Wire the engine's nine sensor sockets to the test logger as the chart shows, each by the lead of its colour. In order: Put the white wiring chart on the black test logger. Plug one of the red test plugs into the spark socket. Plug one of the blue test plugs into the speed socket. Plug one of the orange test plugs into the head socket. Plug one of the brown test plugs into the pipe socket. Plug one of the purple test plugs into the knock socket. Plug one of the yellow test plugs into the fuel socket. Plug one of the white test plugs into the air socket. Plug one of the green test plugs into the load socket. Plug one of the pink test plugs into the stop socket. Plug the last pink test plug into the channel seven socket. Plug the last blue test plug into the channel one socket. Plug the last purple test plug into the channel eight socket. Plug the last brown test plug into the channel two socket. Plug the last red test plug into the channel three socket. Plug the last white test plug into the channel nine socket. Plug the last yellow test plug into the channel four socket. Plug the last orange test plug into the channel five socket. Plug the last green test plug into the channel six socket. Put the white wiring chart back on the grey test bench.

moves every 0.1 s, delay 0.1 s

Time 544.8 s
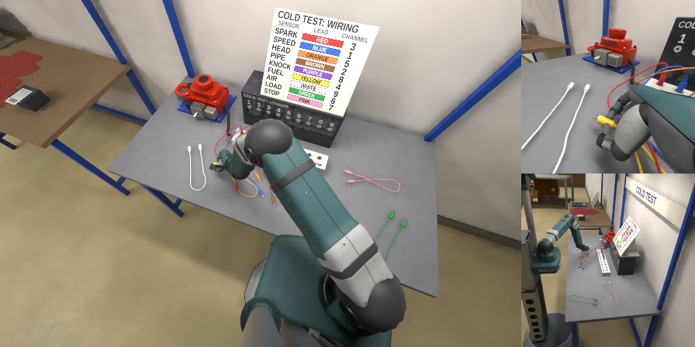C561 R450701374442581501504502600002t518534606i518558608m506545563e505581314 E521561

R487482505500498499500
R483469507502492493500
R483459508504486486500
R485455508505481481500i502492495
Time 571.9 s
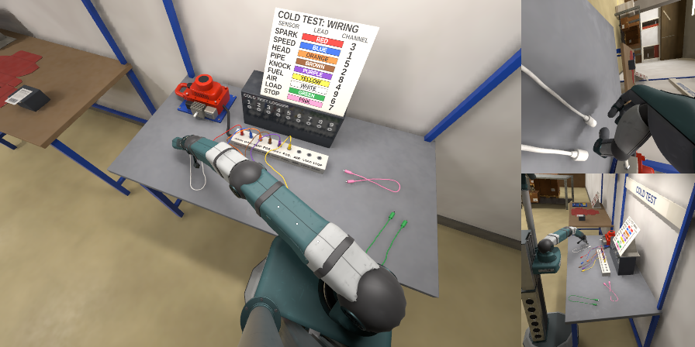C561 R414700401506579561401496515013t517527606i517567608m506544574e493614311 E521561

R500521500505497499500
R501516500
R500508500
hold
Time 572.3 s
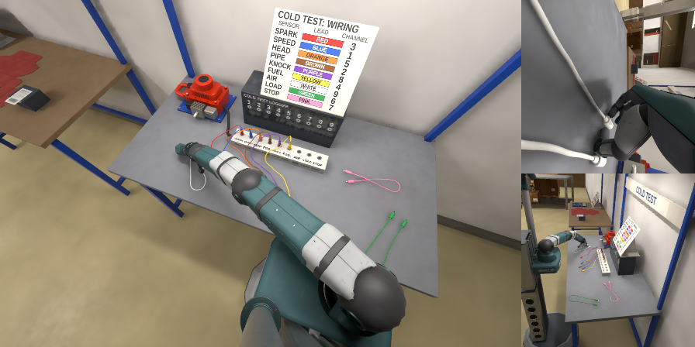C561 R414708401505575566401497511013t517527606i517567608m506544574e494624310 E521561

hold
hold
Rt501505501i500495500
hold
Ri500495500
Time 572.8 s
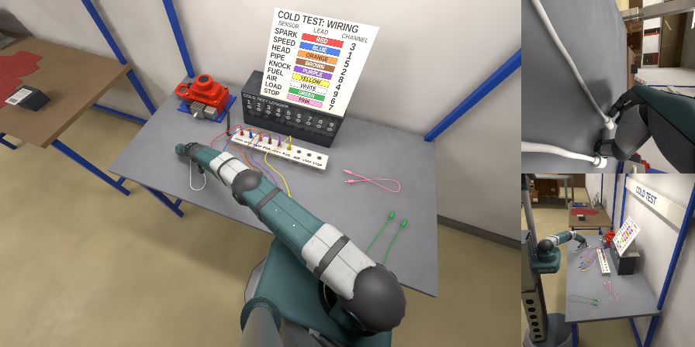C561 R414708401505575566401496511012t516528606i517566608m506544574e493625310 E521561

Rt501502500i501495500
Ri501495500
Rt501498500i501495500
Rt501496500i501495500
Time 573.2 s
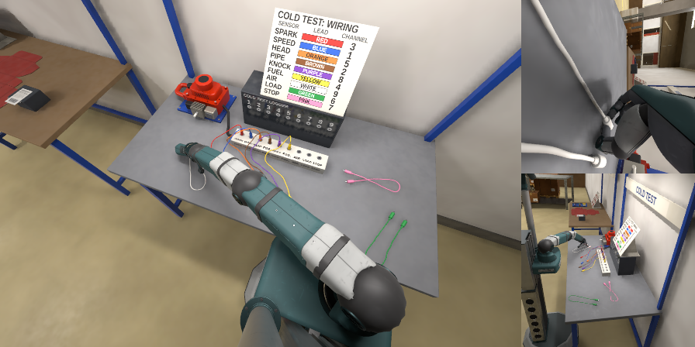C561 R413708401505575566401496511005t517532606i518560608m506544574e493625310 E521561

Rt501505498i501495497m500500499
Rt502512495i502490494m500500497
R501501500t502518492i503487491
R501499500m500500497
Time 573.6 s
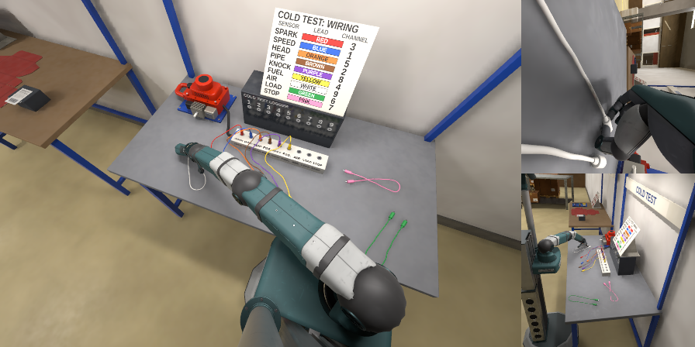C561 R413708401505575566401496511003t518532606i519557607m506544573e493625310 E521561

R501497500t501516492i503484490m500500497
R501493500t501514493i503485491m500500497
R501489500t500510495i502489494m500500497
R500486500t500506496i501492495m500500497
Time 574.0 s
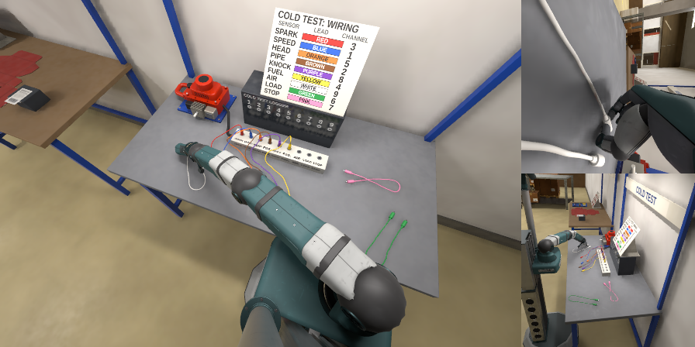C561 R414706401505575566401497511002t518534606i519558608m506544569e493622310 E521561

R500486499t500506497m500500497
R500489499m500500497
R500494500m500500497
hold
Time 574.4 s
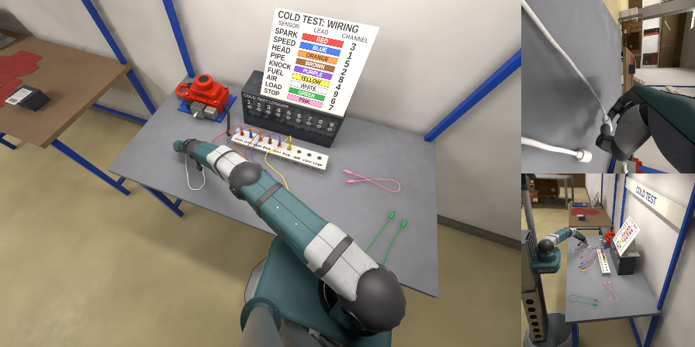C561 R414701401505575566401496511002t518533606i518558608m506544566e493616311 E521561

hold
Rm500501499
R501492500
R501479500
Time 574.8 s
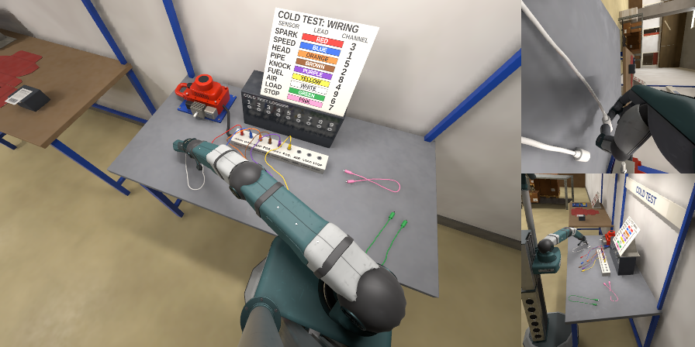C561 R414701401505575566401497511003t518533606i518558608m506544563e493615311 E521561

R502463502499501499500
R505449505496502498500
R508437509493503496500t500507496i502491494
R510430512491504495500t500509495i502489493
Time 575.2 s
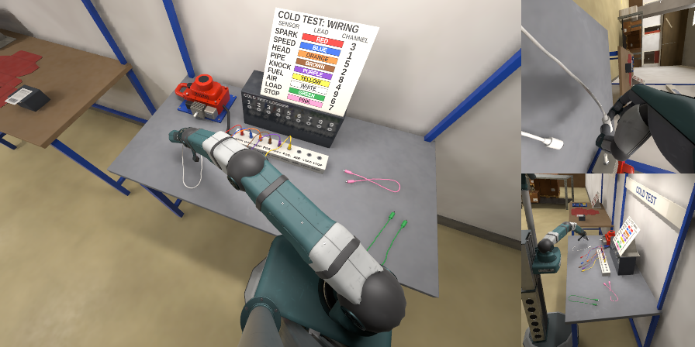C561 R415683402507577563401499513003t518533606i518558608m506545562e494602311 E521561

R512426514492505496500t500511494i502488492
R514425514494505498500t501512493i503486491
R515426515497505501500t501514492i503485490
R515427516499506503500t501516491i504484489
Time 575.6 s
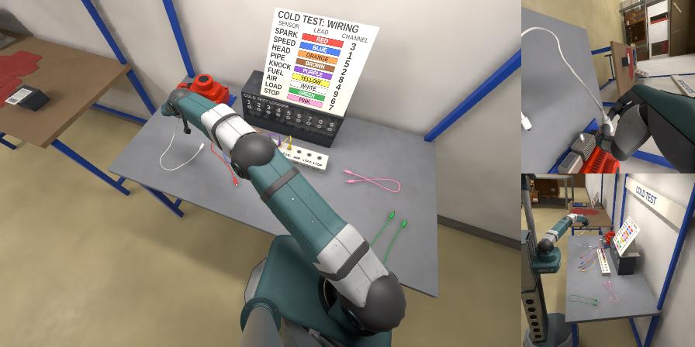C561 R420656407514582555402504518003t518534606i518558608m506545562e498588311 E521561

R515428516501505504500t501514492i503485490
R515431515503505506500t500509495i501489493
R515434515505505507500t500506497i502492495
R514440514506504507500
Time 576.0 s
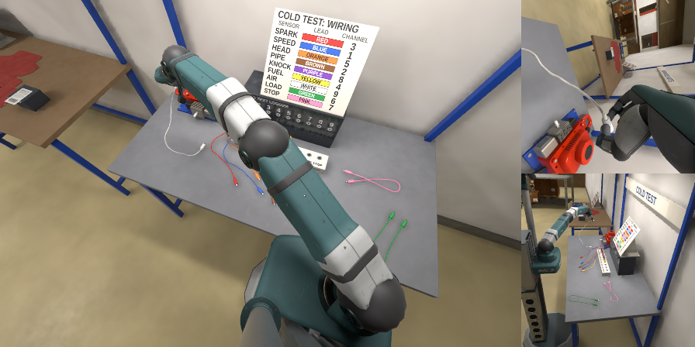C561 R426622414513582556404496527003t518534606i518558608m506545562e503578311 E521561

R512447513505504506500
R511453512505503505500
R511459508504502504500
R512463501502502503500
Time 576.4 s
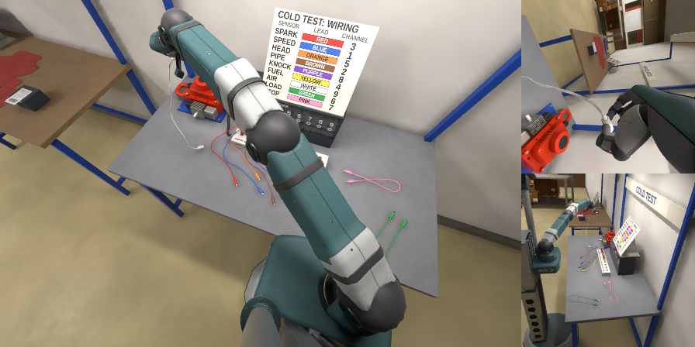C561 R431599419509578562406486531003t517534606i519558608m506545562e506572310 E521561

R514468494499502501500
R516473488496502498500
R519481482494501496500
R522489476492501494500t500507497i501491495
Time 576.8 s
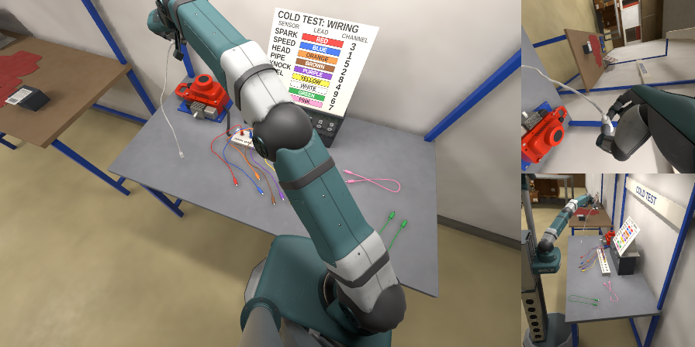C561 R437587416510580559407487534003t517534606i519558608m506545562e510566308 E521561

R527494470490501493500t500509496i501489494
R531496465489501492500t501510494i502488492
R536497461488501492500t501512493i503486491
R541497458487502491500t501514492i503485490
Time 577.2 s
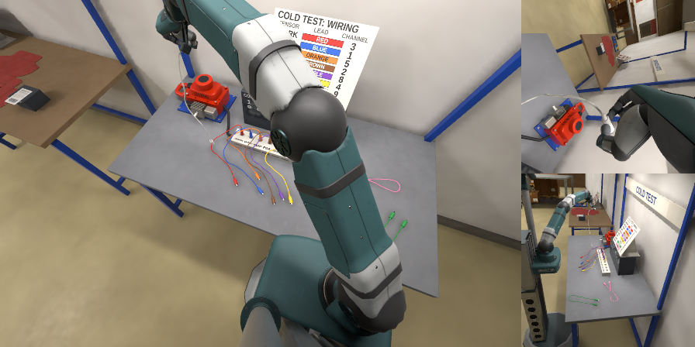C561 R449585402519586548407501536003t517534606i518558608m506545562e516552299 E521561

R547497454485503491500t502515491i504483489
R553498451485503490500
R557500450485504490500
R560501451486505491500
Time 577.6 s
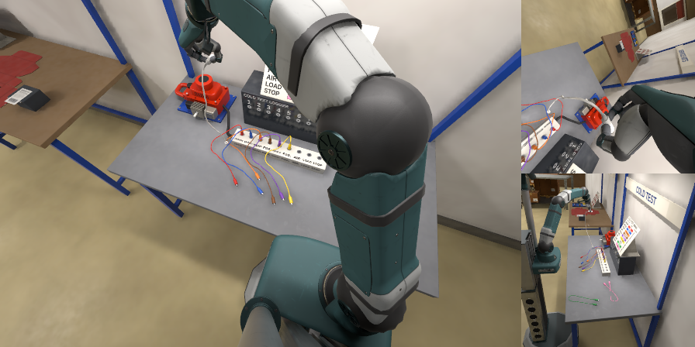C561 R470584382532590530409520537003t517534606i518558608m506545562e527538286 E521561

R564502453487507493500
R566504454488508494500
R567505456488509494500t501517491i504483488
R567505458489510495500
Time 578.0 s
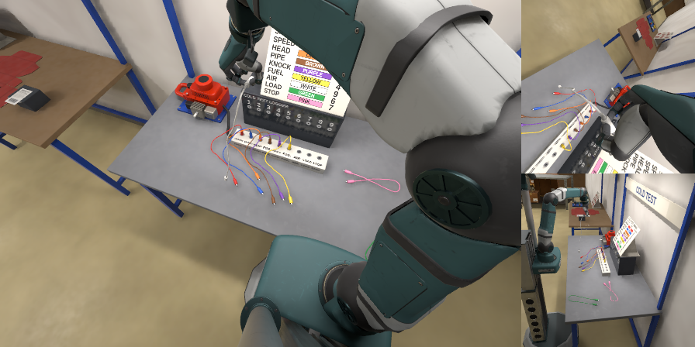C561 R498586361542590510416535541002t518534606i518557608m506545562e540529270 E521561

R568505459489512495500
R570506459490514496500
R568506461490515497500
R564505465491516497500
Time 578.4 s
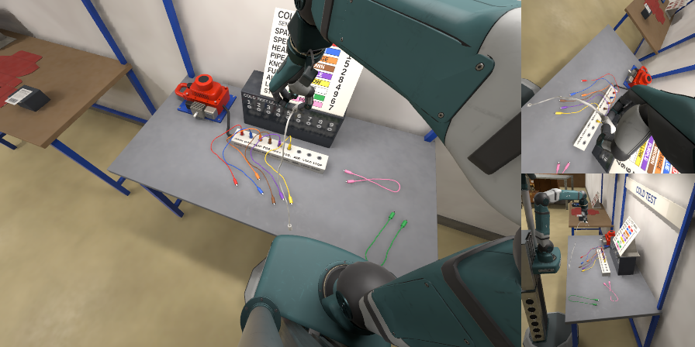C561 R526588342547588490426546550002t517534606i518557608m506545562e550526253 E521561

R559505469492516498500
R554505472493516499500
R548504475493515499500
R543503479494514500500
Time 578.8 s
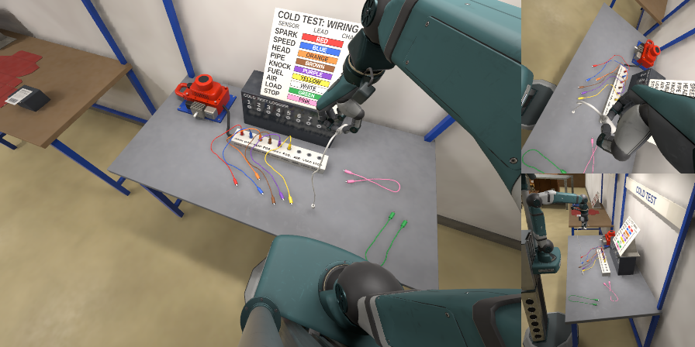C561 R549590327544585470440553560002t517534606i518557608m506545562e552526241 E521561

R536503482495512500500
R530503485496511500500
R524502488497509500500
R518501492498507500500
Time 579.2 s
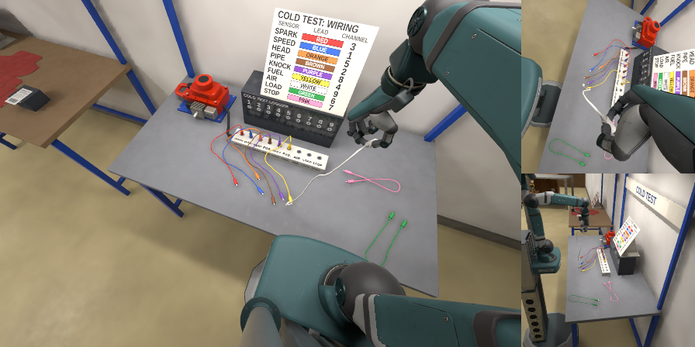C561 R563592319537582457451557566002t517534606i518557608m506545562e550526237 E521561

R512501495498504500500
R506500498499502500500t501513494i503486491
Rt500508497i502489494m500501499
Rt500507497i502491495
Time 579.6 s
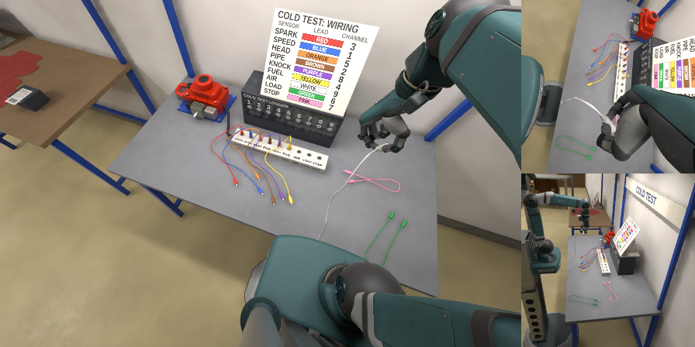C561 R567592317535581453455558568002t517534606i518557608m506545562e549526237 E521561

hold
Rm500500501
hold
hold
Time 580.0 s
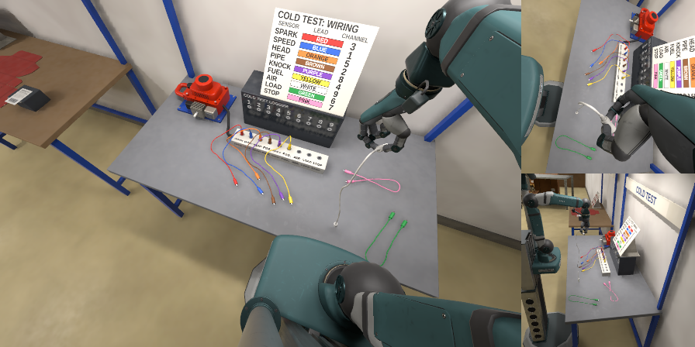C561 R567592317535581453455558568002t517534606i519557609m506546562e549526237 E521561

hold
hold
R500509500
R499520501
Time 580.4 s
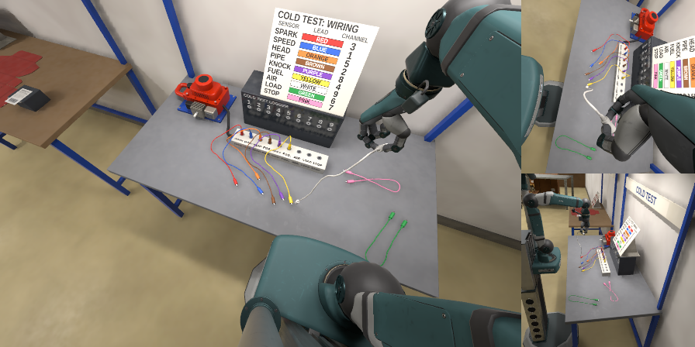C561 R567592317535581454455558568002t517534606i519557609m506546563e549526237 E521561

R496531506501500500500
R492539513503501500500t501508496i501490493
R485542524505502500500
R479540534507504500500t502510495i503488492
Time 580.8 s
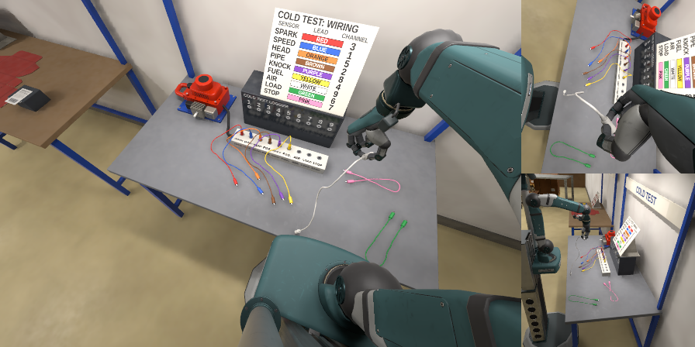C561 R564606321534582455456557570002t517534606i518557608m506546563e550526240 E521561

R476537539509507501500t502511495i503487492
R476534539511511502500t502513493i504485490
R478532537512515503500t502515492i504484489
R479532536514519505500t502516491i504483488
